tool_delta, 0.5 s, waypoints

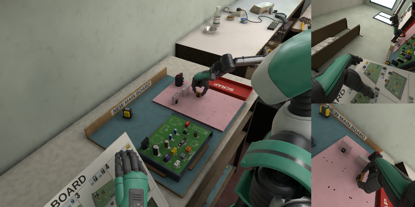R 191 716 960, -3 100 2, -80 -4 60, 12, tips 15 28 124, 15 65 125, 7 44 67, -10 40 60, -21 39 54. L -89 546 367, -39 59 71, -18 71 -68, 96, tips 15 12 123, 21 -106 124, 4 -106 125, -13 -107 122, -28 -104 102. Base. Camera 765, -2 63 78, 100 3 0

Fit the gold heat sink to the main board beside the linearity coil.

R502499476500500494488t503527490i505472489m500501496r499502497l500501497 L500500500 B500500500
